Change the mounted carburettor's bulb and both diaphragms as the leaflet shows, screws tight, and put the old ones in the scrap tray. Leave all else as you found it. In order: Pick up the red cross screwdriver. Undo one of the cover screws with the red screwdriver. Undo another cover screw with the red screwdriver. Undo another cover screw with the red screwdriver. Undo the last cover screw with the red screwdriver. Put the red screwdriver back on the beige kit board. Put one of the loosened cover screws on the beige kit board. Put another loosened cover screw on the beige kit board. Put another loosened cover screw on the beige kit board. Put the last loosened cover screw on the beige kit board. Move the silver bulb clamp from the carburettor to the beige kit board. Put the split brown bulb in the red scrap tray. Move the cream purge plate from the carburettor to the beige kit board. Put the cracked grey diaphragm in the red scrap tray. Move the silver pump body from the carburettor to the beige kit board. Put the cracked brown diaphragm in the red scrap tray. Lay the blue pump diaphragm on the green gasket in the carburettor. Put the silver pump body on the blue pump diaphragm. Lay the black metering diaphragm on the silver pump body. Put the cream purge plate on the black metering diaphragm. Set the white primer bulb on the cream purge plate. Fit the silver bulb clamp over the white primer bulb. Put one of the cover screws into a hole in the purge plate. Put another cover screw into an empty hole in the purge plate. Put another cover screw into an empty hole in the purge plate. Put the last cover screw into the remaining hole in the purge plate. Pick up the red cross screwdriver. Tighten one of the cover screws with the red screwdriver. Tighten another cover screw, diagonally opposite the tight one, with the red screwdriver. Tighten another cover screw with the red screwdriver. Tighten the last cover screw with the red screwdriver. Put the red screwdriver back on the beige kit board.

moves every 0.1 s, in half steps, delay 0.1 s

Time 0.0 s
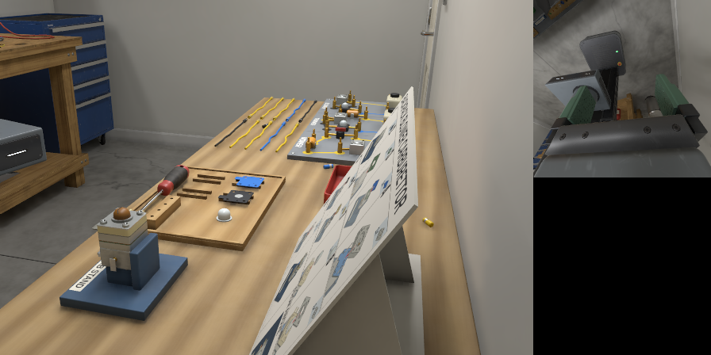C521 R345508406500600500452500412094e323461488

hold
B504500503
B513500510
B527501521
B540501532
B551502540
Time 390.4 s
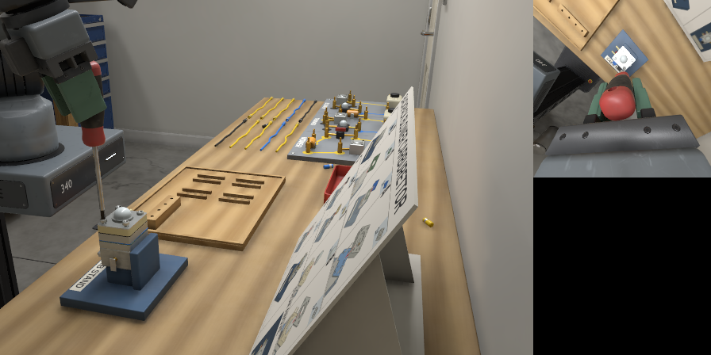C521 R445538395529595515550498414033e390464460

R501502509504618502500
R501502509503618500500
R505502507503610500500
R505502507503604500500
R506502505504600499500
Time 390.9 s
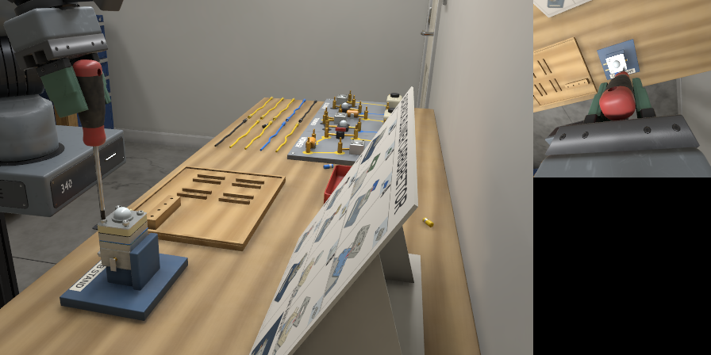C521 R445538397527595483451498413033e386461471

R507502503503598498500
R508502501503598498500
R508502501502600499500
R509502499502602499500
R508502497500608497500
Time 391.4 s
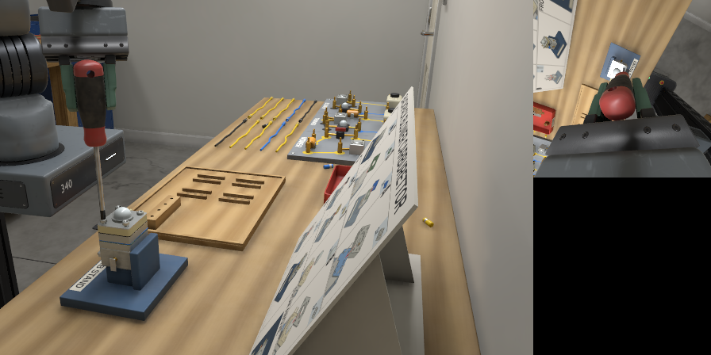C521 R447538398504595468401499485033e390462470

R507502495500614497500
R508502494500618497500
R507502493499620498500
R504502492499618498500
R501502492499620498500
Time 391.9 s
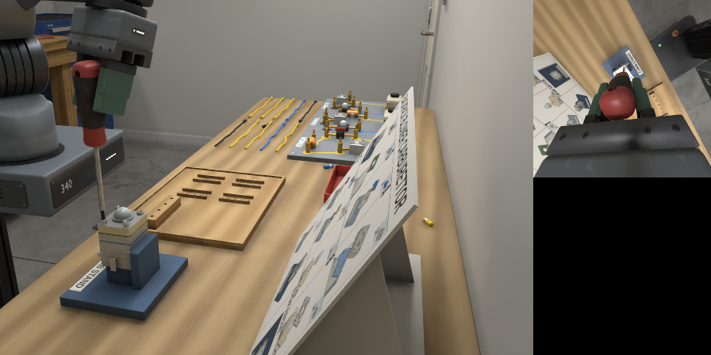C521 R449538397475595481437499577033e402467459

R500502490499618498500
R499504491497616500500
R497504492497618500500
R497502495498614501500
R498494497498574501500
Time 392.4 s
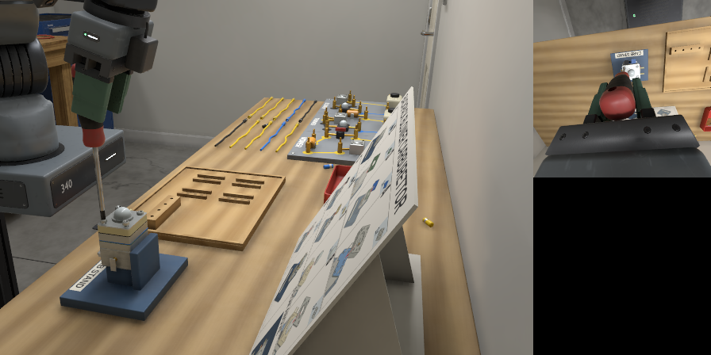C521 R449538395472595513537499593033e407473449

R498484501498526501500
R501484504497462500500
R502492506499410498500
R503498508500384500500
R501498509501380502500
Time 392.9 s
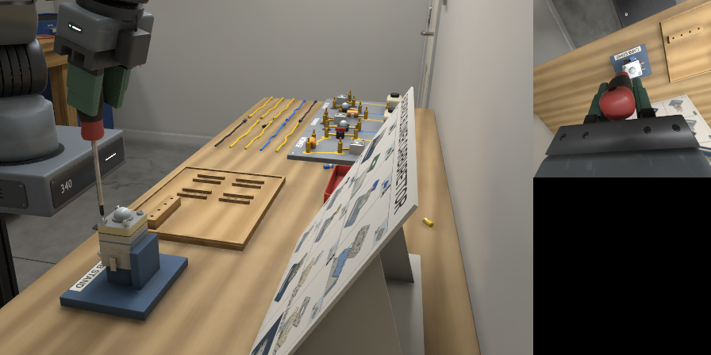C521 R449536396470595506518500598033e406470453

R499498508500380500500
R497500507500380500500
R495498506500378500500
R495498506500378500500
R493498505500378500500
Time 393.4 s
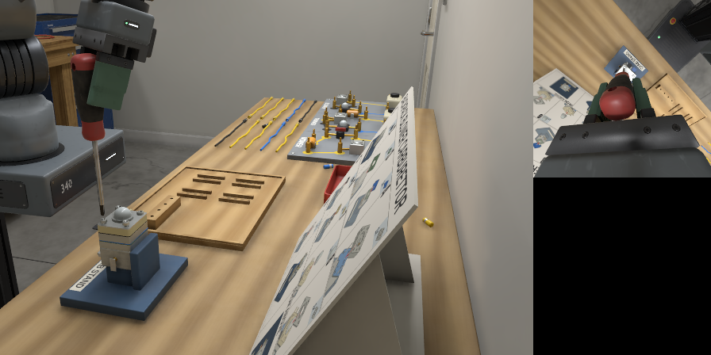C521 R448536398481595475421500561033e396464465

R492500503501378502500
R491500501501386502500
R492500499500394500500
R493498497500398500500
R495500496500400500500
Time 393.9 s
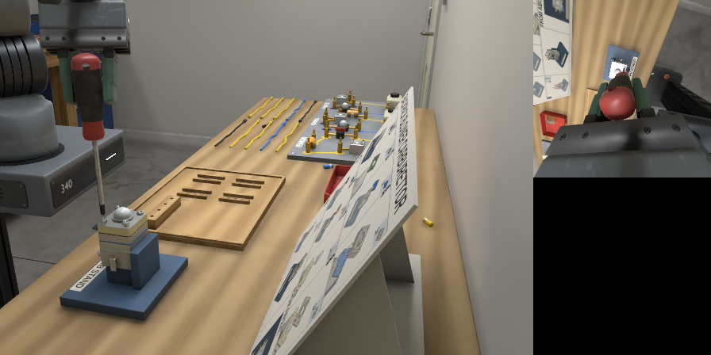C521 R446536398512595471407500463033e386461472

R495500496500400500500
R495500493500400500500
R495498493498398501500
R497500492498390501500
R500500493500382500500
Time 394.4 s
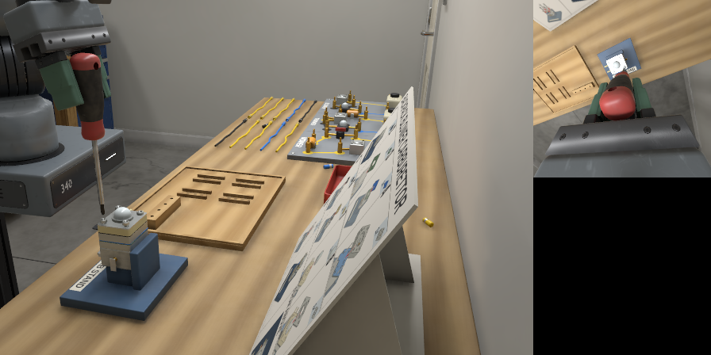C521 R445536396530595491472500404033e387462468

R501500492500378500500
R503500490499378498500
R504500495499378498500
R505500494500380500500
R505502497500404500500
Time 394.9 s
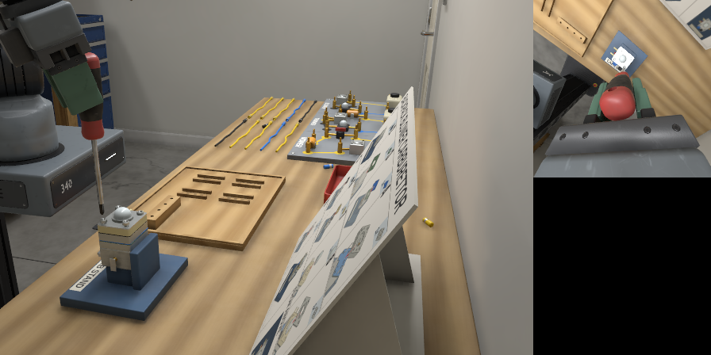C521 R445536395522595523573499431033e395467453

R503504498499438498500
R500510500499472498500
R500514500
R500512500500520500500
R498506501500546500500
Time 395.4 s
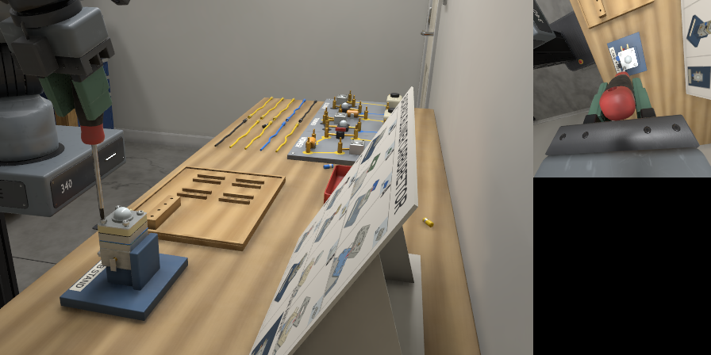C521 R446538394513595529593499463033e397469450

R497502502500544500500
hold
R500502500501506502500
hold
hold
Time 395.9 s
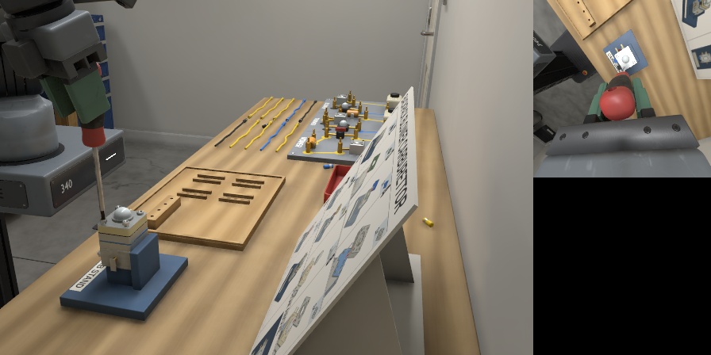C521 R446538394519595526582499442033e395468452

R496502505500546500500
R494502509501594502500
R495502511501618502500
R498502511501618502500
R501502509504618502500
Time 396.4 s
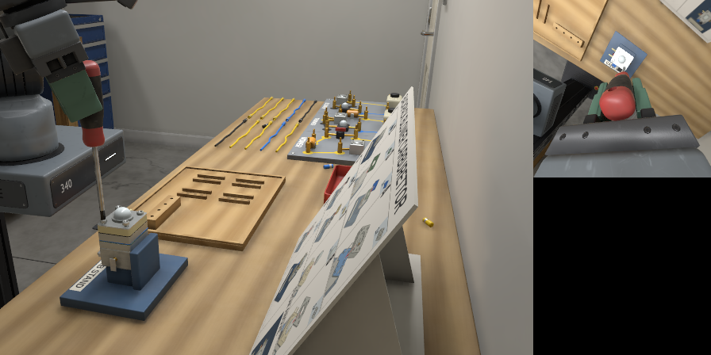C521 R445538396531595508530498405032e389463463

R501502509503616500500
R505502507503608500500
R505502507503604500500
R506502505504600499500
R507502503503598498500
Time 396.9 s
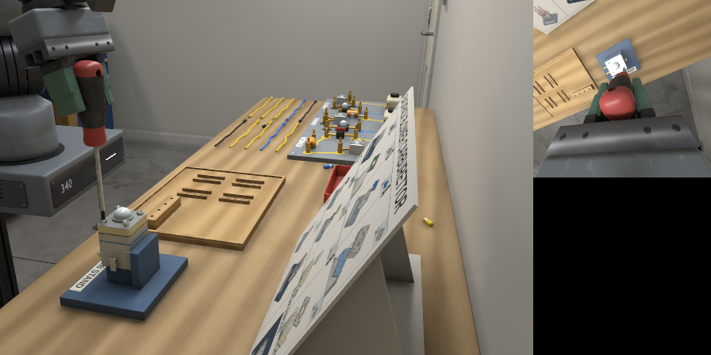C521 R446538398524595478436499423032e386461472

R507502503503600498500
R508502501502600499500
R510502500502604499500
R508502497503608498500
R508502494502614496500
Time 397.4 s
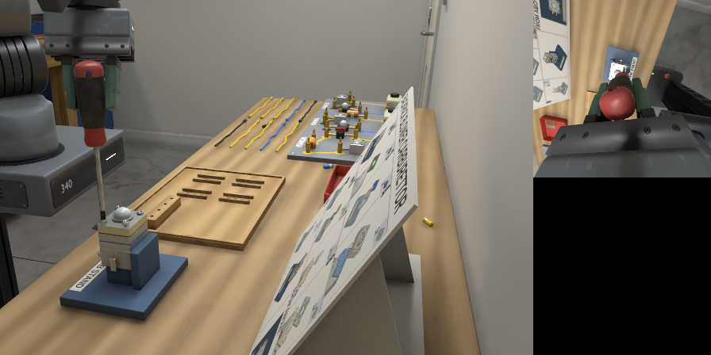C521 R447538398498595468400499503032e392463468

R508502494500618497500
R507502493499620498500
R504502492499620498500
R501502492499618498500
R499502491497618500500
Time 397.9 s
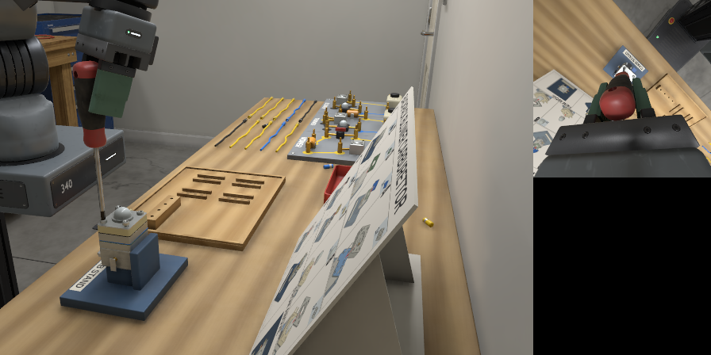C521 R449538397472595487455499589032e404468457

R499504491497618500500
R497504492497618500500
R497502495498614501500
R498494497498576501500
R500484500498526501500
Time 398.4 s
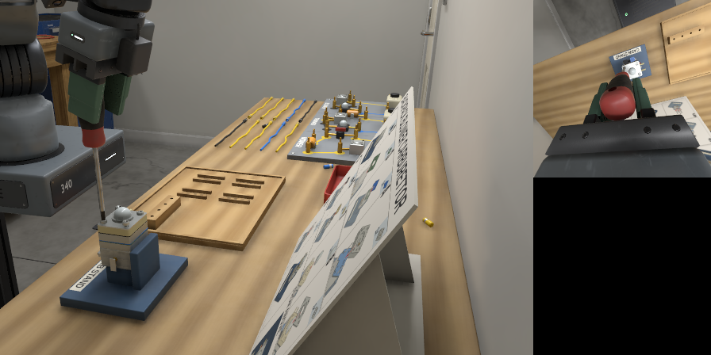C521 R449538395474595517553499585032e407473448

R501484504498462501500
R502492506500410500500
R503498508500382500500
R501498509500378500500
R499500508500378500500
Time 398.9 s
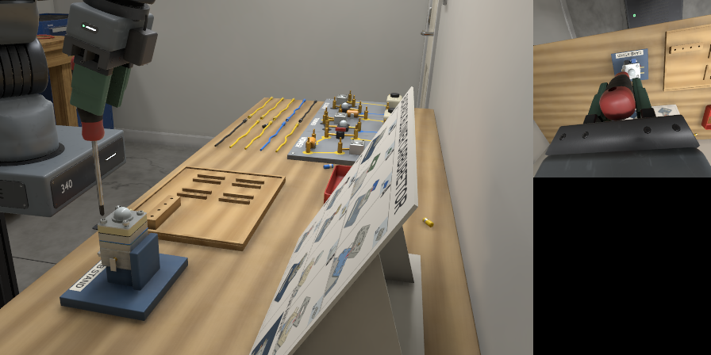C521 R449536396469595499497500600032e405469456

R496500508502380499500
R495498506502380499500
R495498506500378500500
R493498505500380500500
R492500503500380500500
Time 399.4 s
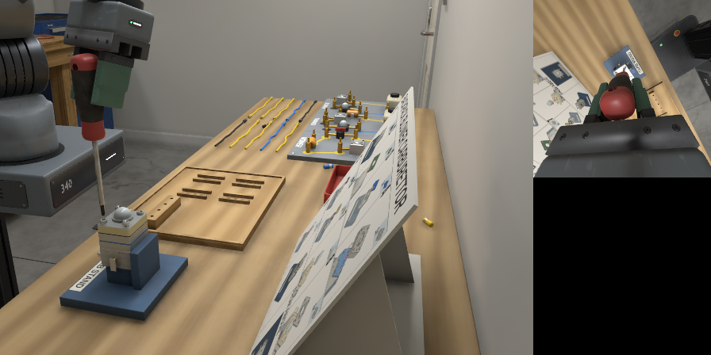C521 R448536398487595471409500542032e393463467

R493498500500386500500
R492498499500394500500
R493500497500398500500
R493500497498398501500
R495500496498398501500
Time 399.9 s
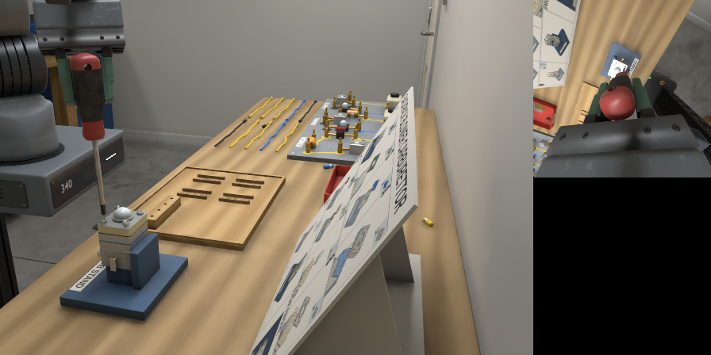C521 R446536398517595473415501448033e386461472

R495500493498396501500
R497500492500398500500
R497498492500392500500
R498500494500384500500
R501500492498378501500
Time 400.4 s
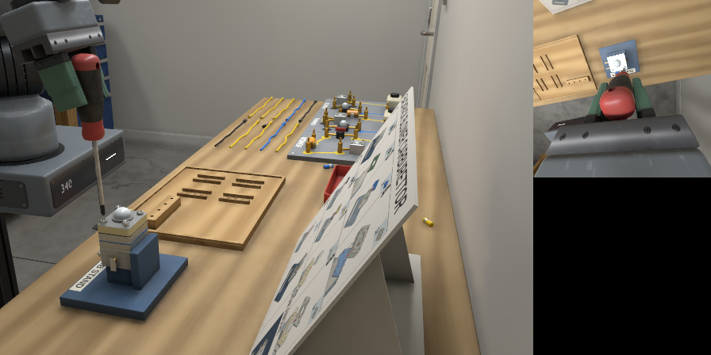C521 R445536396532595498493500400033e388463465

R503500490498378501500
R504500492500378500500
R505500494499380498500
R505502497499404498500
R503504500500438500500
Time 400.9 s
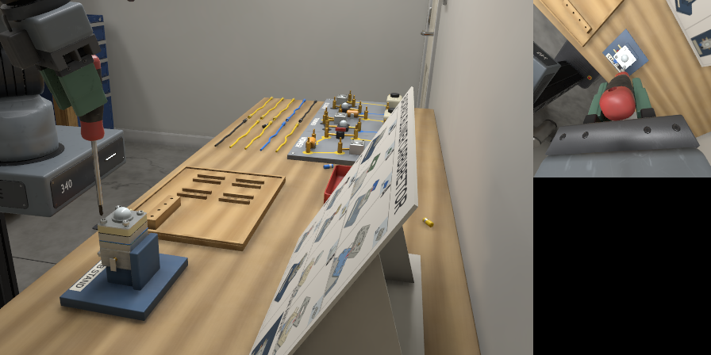C521 R446536394517595526585499447033e396468451

R500510500500472500500
R500514500500492500500
R500512500500520500500
R498506501500546500500
R497502502500544500500
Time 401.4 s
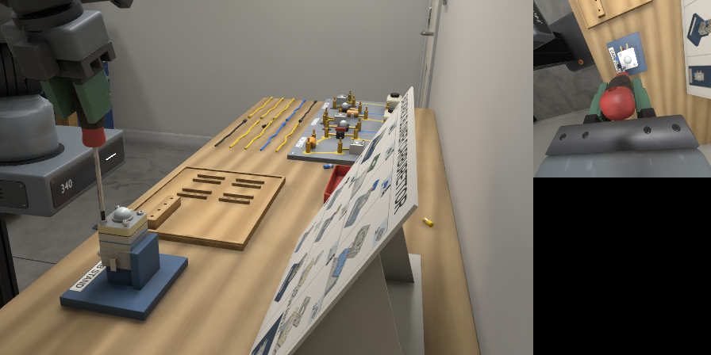C521 R446538394515595528589499455033e396468451

R498502501500522500500
hold
hold
R498502504500548500500
R494502509500594503500
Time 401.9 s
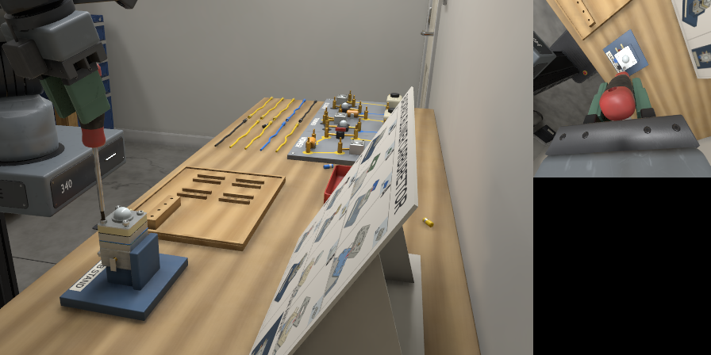C521 R446538394520595525580499440032e394467453

R495502511498618501500
R497502510501618502500
R501502509503616500500
R503502508503616500500
R505502507503610500500
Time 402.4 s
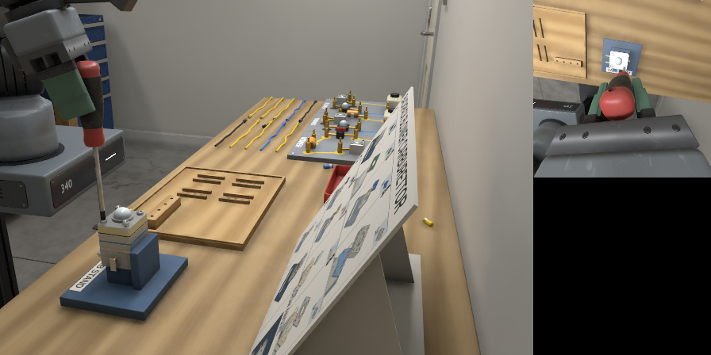C521 R445538397531595494488498401032e387462468

R506502505503602500500
R506502505502598499500
R505502504502598499500
R507502503503600498500
R507502500503602498500
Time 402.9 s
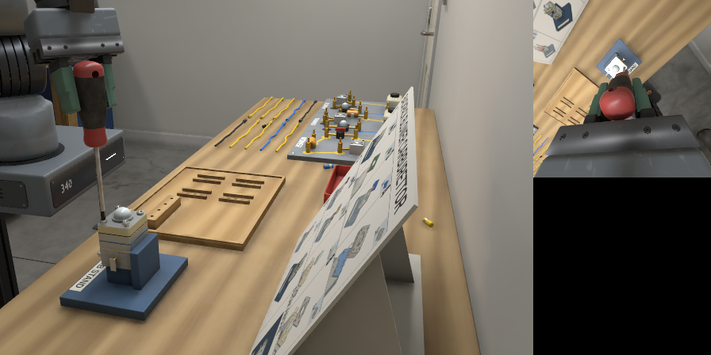C521 R446538398515595472413499450032e387461471

R509502499502606499500
R509502499502612499500
R508502494500618497500
R505502494500618497500
R505502494499618498500
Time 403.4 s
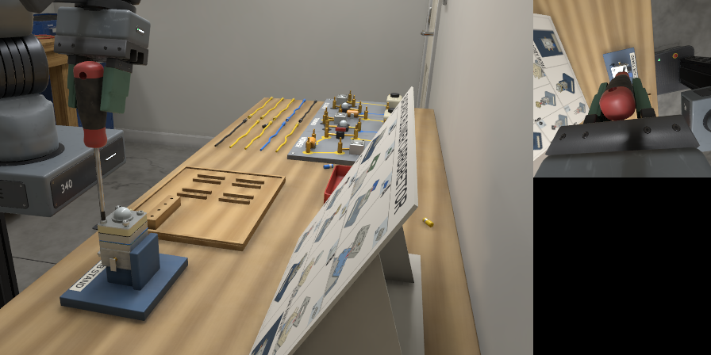C521 R448538398485595473411499546032e397465464

R504502492499618498500
R501502492497618500500
R499502491497618500500
R499504491497618500500
R497504492498618501500
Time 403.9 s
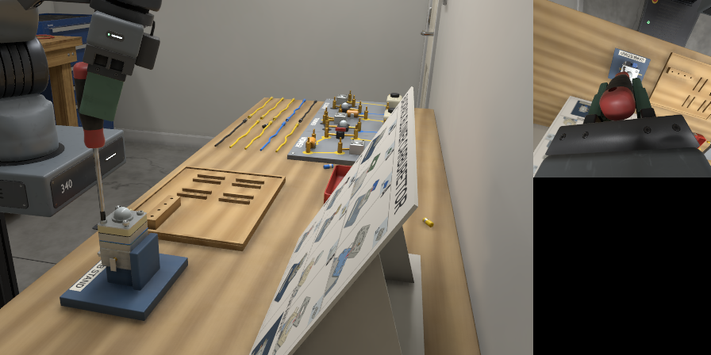C521 R449538396469595500498499600032e406471452

R497502495498612501500
R498492497498572501500
R498484501498518501500
R501486504500456500500
R503494508500406500500
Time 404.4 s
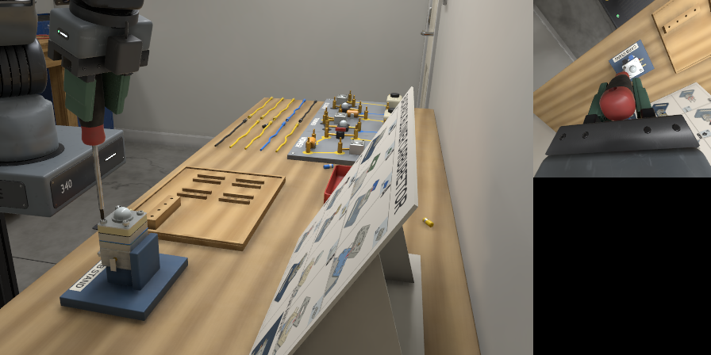C521 R448536395474595517553500585032e406472449

R503498508500382500500
R501498509500380500500
R497498507500380500500
R496498508502380499500
R495498506502380499500
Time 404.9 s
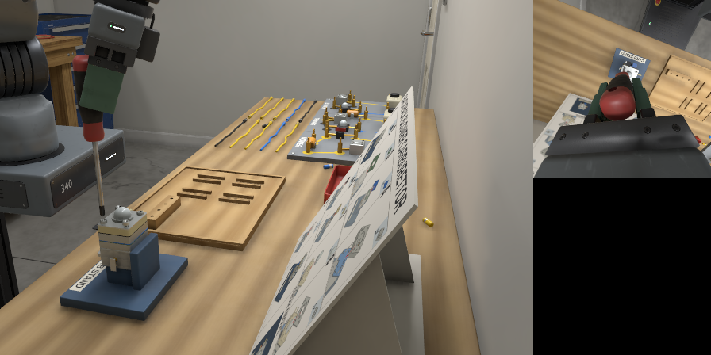C521 R449536397473595485453500588032e401466461

R495498506500378500500
R493500505500378500500
R492500503500380500500
R493498500500388500500
R492498499500396500500
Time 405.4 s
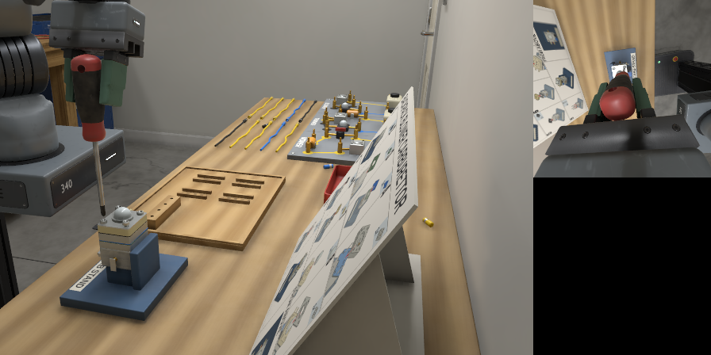C521 R447536398501595469400500498032e388462471

R493500497500398500500
R495500496500398500500
R494498495498398501500
R495500493498398501500
R495500493500396500500
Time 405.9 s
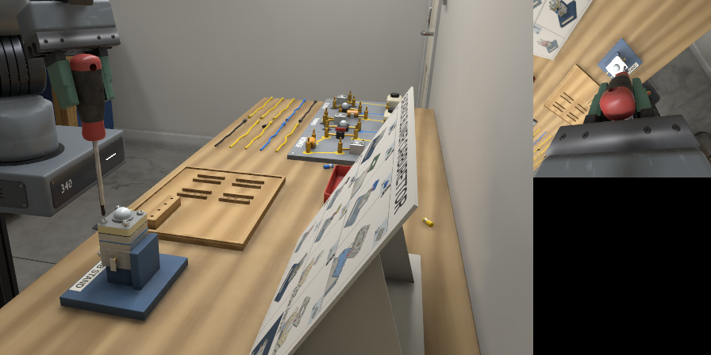C521 R445536397526595481441500419032e386461471

R498500494500390500500
R500500493498382501500
R501500492498380501500
R503500490500378500500
R504500492500378500500
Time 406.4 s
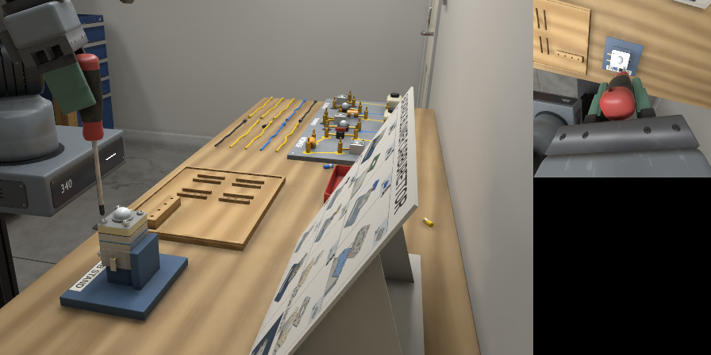C521 R445536395529595511538500407032e391465458

R505500494499380498500
R505502497499406498500
R502506499500442500500
R500510500500474500500
R501514502500494500500
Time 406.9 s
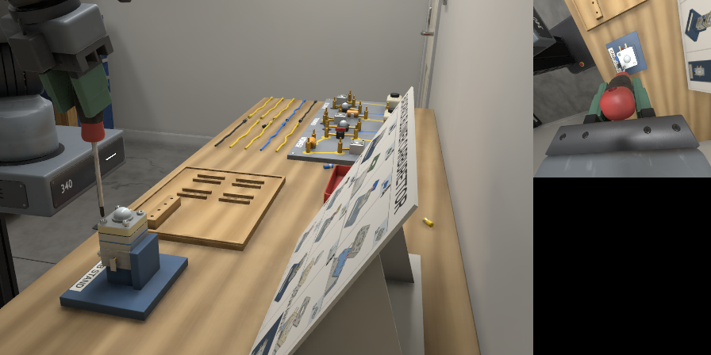C521 R446537394512595529593500463032e397469450

R498512501500522500500
R497506502500548500500
R497502502500542500500
R500502500501520502500
R502502499501506502500
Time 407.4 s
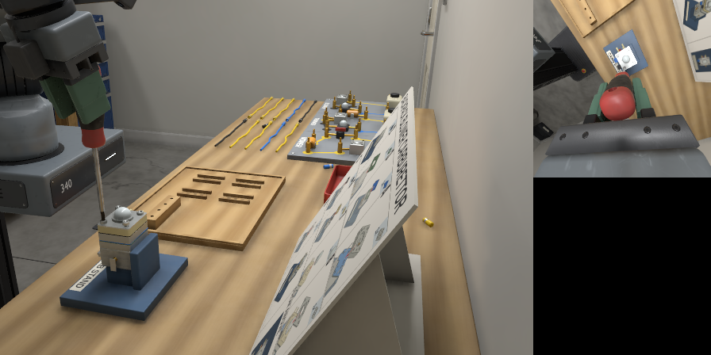C521 R446538394519595525582499443032e395468452

hold
hold
R496502505500548500500
R494502509500594500500
R494502512500616500500
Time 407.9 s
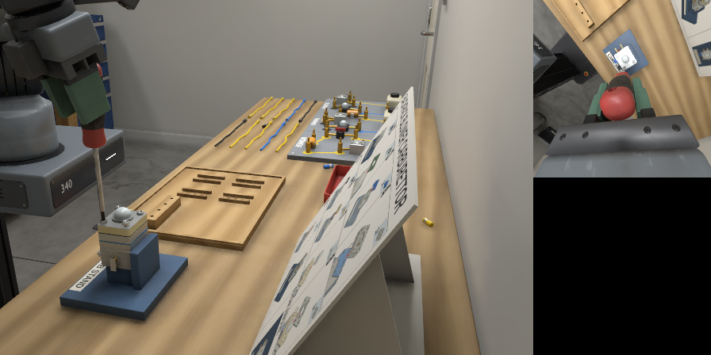C521 R445538395524595520567499426032e392465457

R497502510501618502500
R501502509504616502500
R503502508504616502500
R505502507503610500500
R505504507503602500500
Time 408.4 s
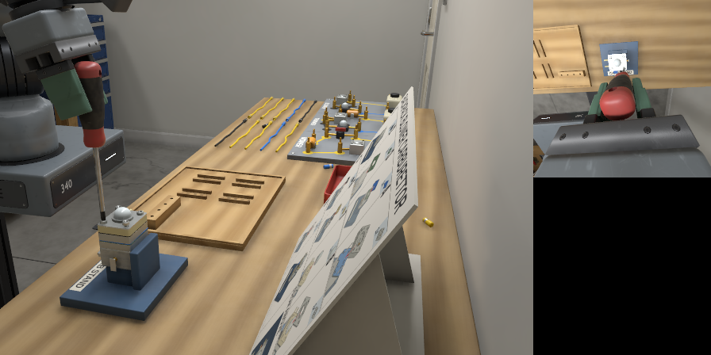C521 R445538397530595488468498405032e386462470

R505504504504600499500
R507504503503600498500
R507504503503600498500
R508504501502600499500
R510504500502602499500
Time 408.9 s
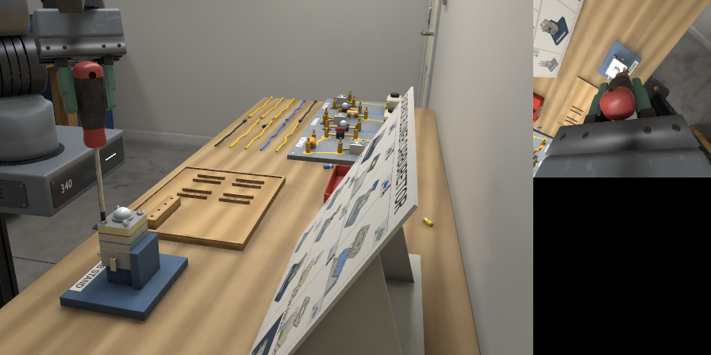C521 R446538398510595469406499467032e388462471

R509504496502606499500
R508504494502614496500
R507504493500618497500
R507504493499618498500
R504504492499620498500
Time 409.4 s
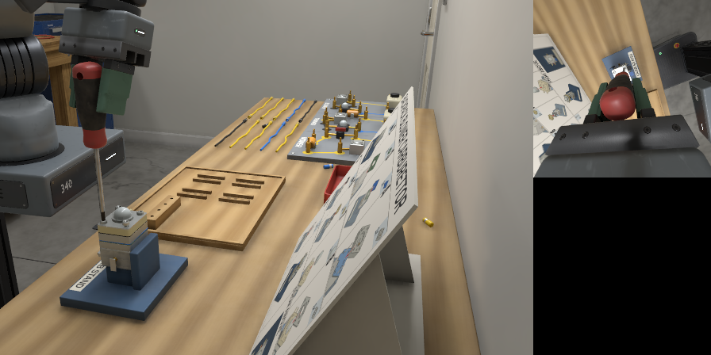C521 R448538397480595476421499562032e400466462

R503504490499620498500
R500504490499620498500
R499504491497618500500
R497504492497618500500
R497502495497614500500
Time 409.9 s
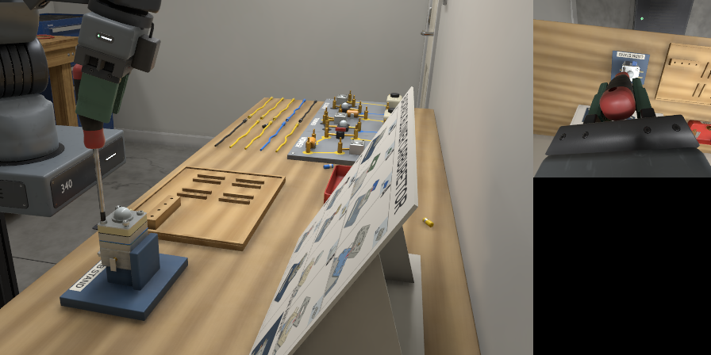C521 R449538396469595506517499599032e407472451

R498494497498576501500
R499486498500524500500
R501484502500462500500
R502492506500410500500
R502498510500384500500
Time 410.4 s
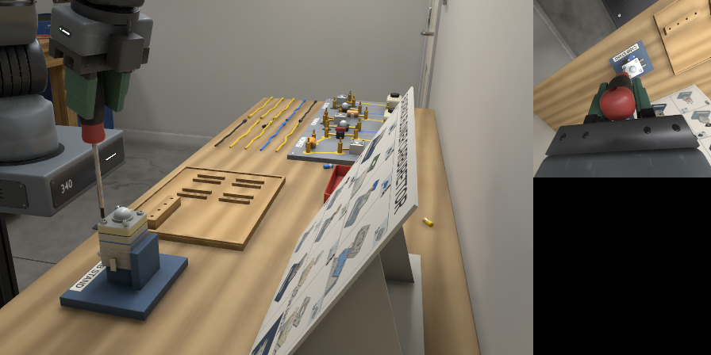C521 R449536395472595512539500592032e406472451

R501498509500380500500
R497498507500380500500
R497498507500378500500
R496498508500378500500
R495498506500378500500
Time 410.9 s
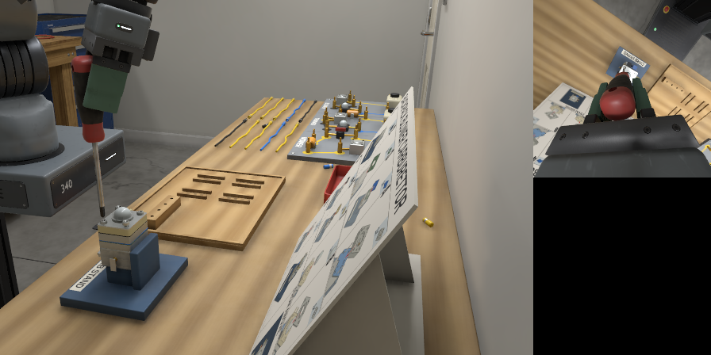C521 R449536397477595480436500577032e398465463

R492500503501378502500
R491500501501382502500
R493498500500386500500
R493498500500394500500
R493500497500398500500
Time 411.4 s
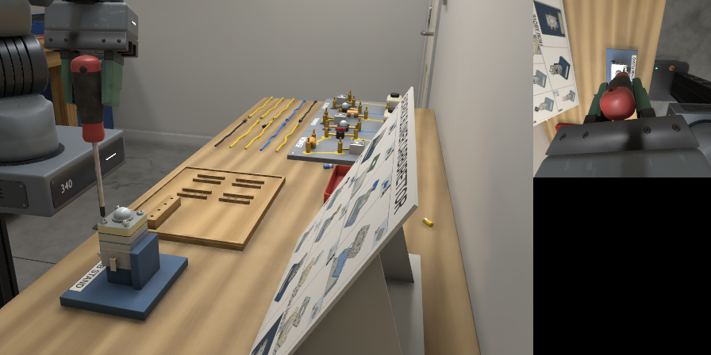C521 R447536398506595469402501482032e387461471

R493500497500398500500
R495498496500398500500
R497498495498396501500
R497500492498398501500
R497500492500392500500
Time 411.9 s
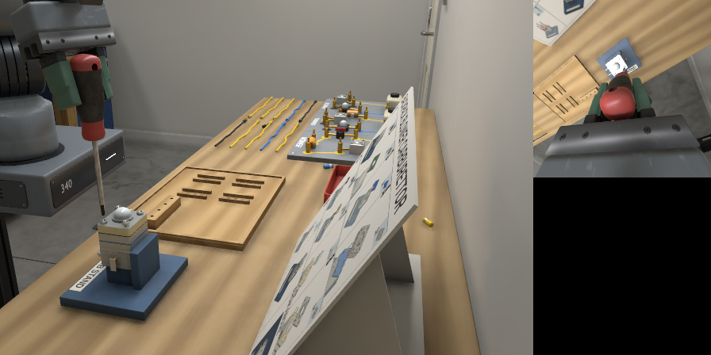C521 R445536397528595486455500410032e386462469

R497500492500384500500
R501500492500380500500
R504500492498380501500
R505500494499378498500
R505502494499378498500
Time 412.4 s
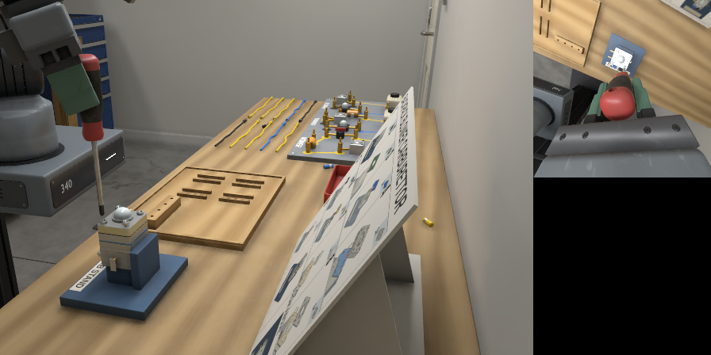C521 R445536395526595517556500417032e393466456

R504502495500404500500
R503504498500438500500
R501508502500470500500
R498514501500492500500
R498514501500520500500
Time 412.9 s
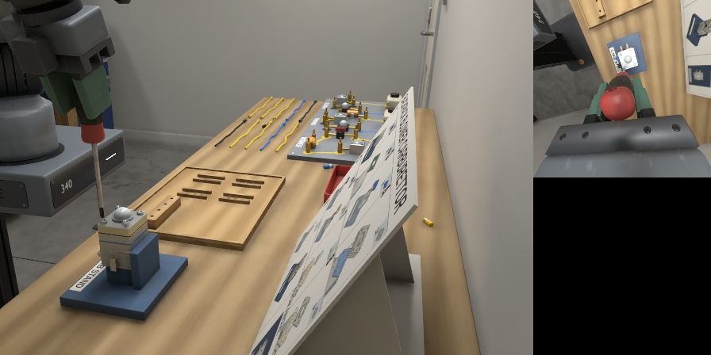C521 R446537394511595529594500465032e398469449

R498506501500548500500
R497502502500544500500
R498502501500522500500
hold
hold
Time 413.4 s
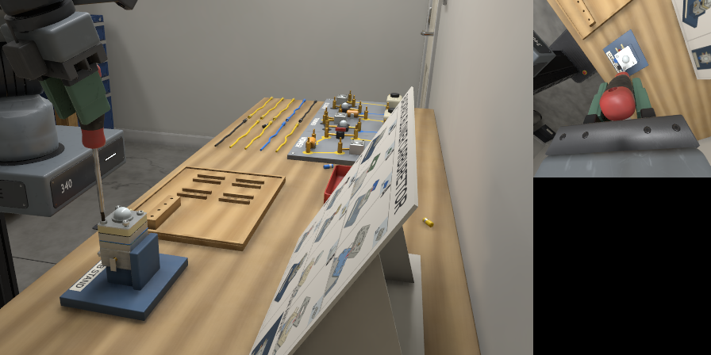C521 R446538394519595525582499442032e395468452

R498502504501546502500
R496502508501594502500
R494502512500616500500
R497502510501614502500
R501502509504616502500
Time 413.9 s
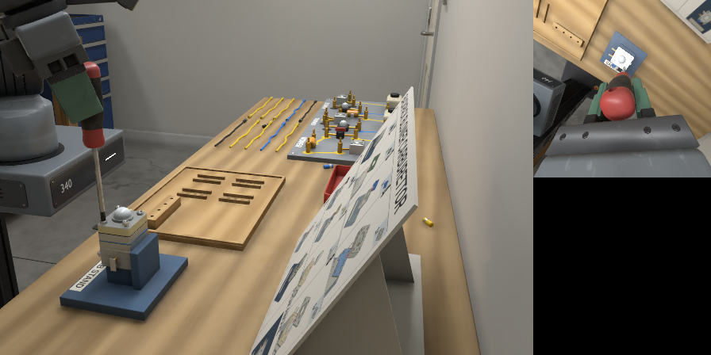C521 R445538396531595508531498405032e389463463

R503502508504616502500
R503502508503610500500
R505502507503602500500
R506502505504600499500
R507502503504600499500
